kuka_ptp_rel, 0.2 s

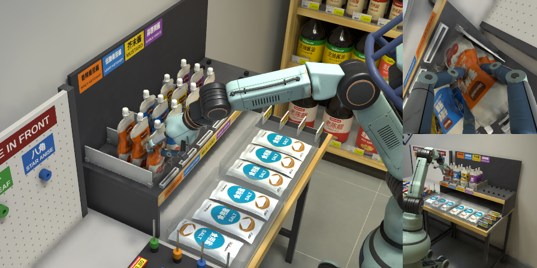R joints -30 19 75 -30 42 39, 624 264 274, 61 5 -79, 79 7 61, 38, tips 0 -20 146, 27 13 146, -28 14 147. Torso joints 118. Base. Camera 9 1290 1214, 34 -72 -60, -89 -46 4

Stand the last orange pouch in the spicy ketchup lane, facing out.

PTP_REL {A1 0.03, A2 0.03, A3 -0.35, A4 0.21, A5 0.27, A6 -0.28}
GRIP(23.0)
